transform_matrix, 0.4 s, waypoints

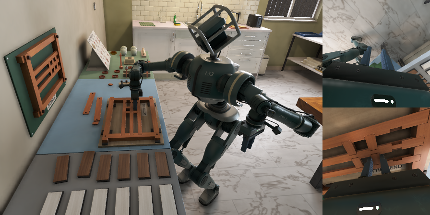R 375 -271 39, 1 0 -100, -54 -84 0, 21. L 259 418 131, 0 0 -100, 100 -5 0, 28. Base. Camera 995 711 712, -56 -66 -50, -78 63 5
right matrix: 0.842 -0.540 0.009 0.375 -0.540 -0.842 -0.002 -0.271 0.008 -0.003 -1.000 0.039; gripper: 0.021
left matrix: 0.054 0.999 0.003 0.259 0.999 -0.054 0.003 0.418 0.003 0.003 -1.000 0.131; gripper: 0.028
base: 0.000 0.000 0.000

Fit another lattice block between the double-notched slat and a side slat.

right matrix: 0.845 -0.535 0.005 0.374 -0.535 -0.845 0.002 -0.270 0.003 -0.005 -1.000 0.036; gripper: 0.036
left matrix: 0.055 0.999 0.003 0.260 0.999 -0.055 0.003 0.418 0.003 0.003 -1.000 0.131
